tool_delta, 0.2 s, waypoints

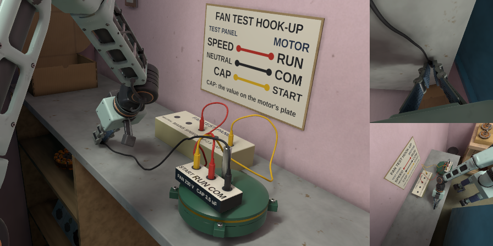R -204 406 878, -45 70 55, -77 0 -64, 10. Base. Camera 429, 2 38 93, 100 -5 0

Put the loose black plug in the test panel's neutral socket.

R487492484500508489490 B500500500
